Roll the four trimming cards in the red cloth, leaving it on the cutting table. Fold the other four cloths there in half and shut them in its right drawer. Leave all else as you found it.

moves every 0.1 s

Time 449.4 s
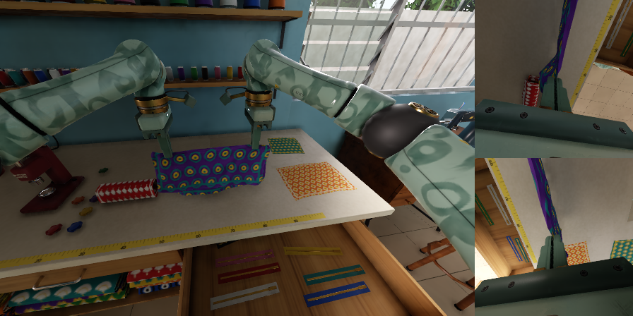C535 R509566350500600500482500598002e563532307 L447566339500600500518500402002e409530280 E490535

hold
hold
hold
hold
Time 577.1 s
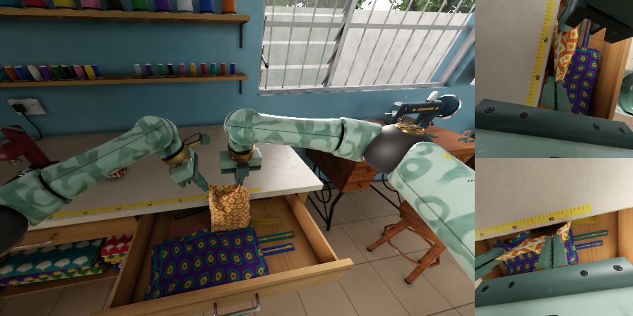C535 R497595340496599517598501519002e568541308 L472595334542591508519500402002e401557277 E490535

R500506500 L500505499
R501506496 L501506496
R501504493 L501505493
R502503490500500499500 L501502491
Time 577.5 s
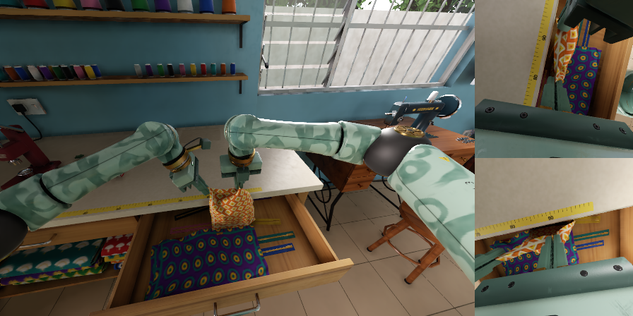C535 R497597338496598517598500519002e568542308 L472597333542591508519500402002e400559276 E490535

R502501488 L502500489
R503500488 L503500487
R503500488 L502500487
R502501487 L502500487
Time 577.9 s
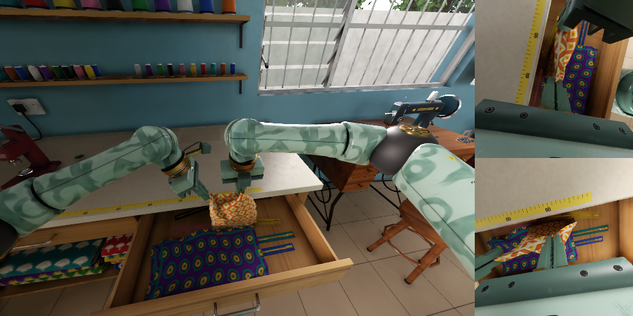C535 R498598333497598517598500519002e570541307 L473597328541591508519500402002e398559275 E490535

R502500487 L503500487
R502500487 L503500487
R502500487 L502500487
R502500487 L502501487
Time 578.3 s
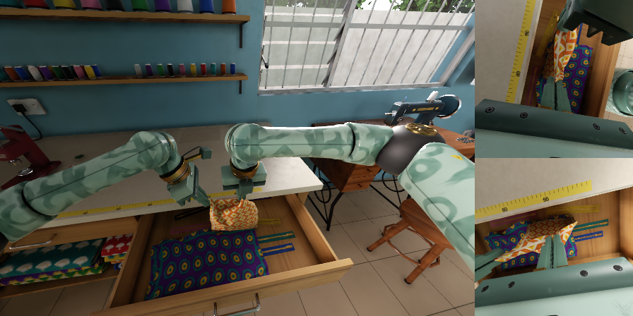C535 R499598327497598517598500519002e572541307 L474598322542591508519500402002e396560273 E490535

R502500487 L502501487
R503500487e505502499 L503500487
R503500487 L503500487
R503500487 L503500487
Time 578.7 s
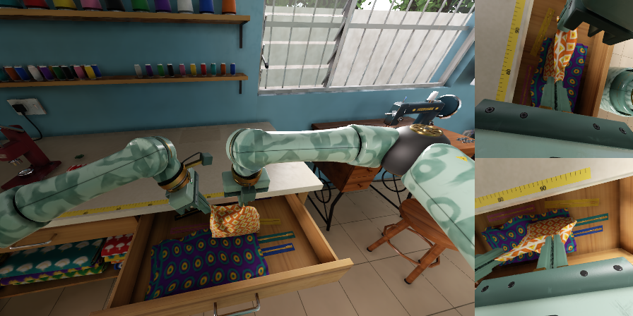C535 R500599322497598517598500519002e574541307 L475598317541591508519500402002e394560272 E490535

R502500491 L502499491
L500499496
R500500499
hold
R500499499
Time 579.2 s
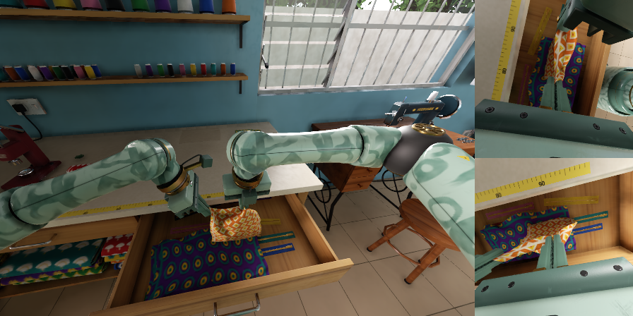C535 R500599320497598517598500519002e574540306 L475598315542591508519500402002e393560271 E490535

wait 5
L501500499
R500500495 L501500495
R501501491 L501501492
R502501490 L501501490
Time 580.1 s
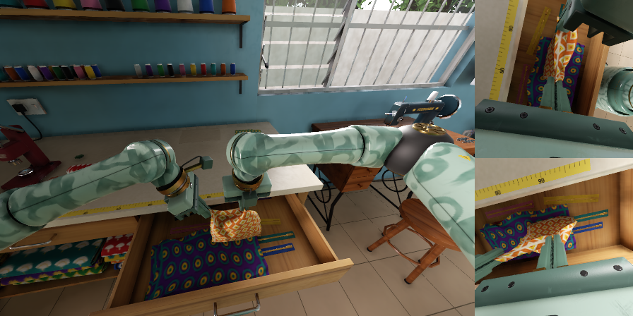C535 R501599318497598517598500519002e574540306 L476599313542591508519500402002e392560271 E490535

R502502490500500501500 L502502490
R501503491 L502504490
R501505491 L502505490
R502506491 L501506491
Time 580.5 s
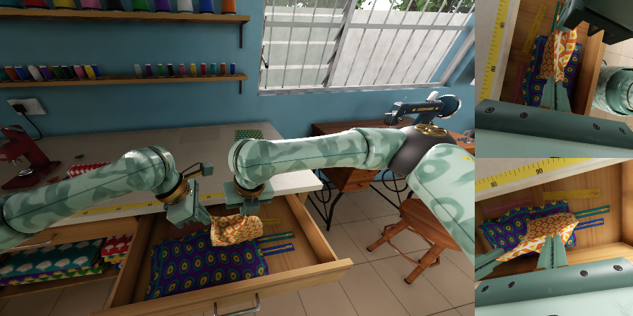C535 R501601315496598517598500519002e575541306 L477600309541591508519500402002e391561270 E490535

R502507491 L502507491
R502507491 L502507491
R502508491 L502508491
R502508491 L501508491
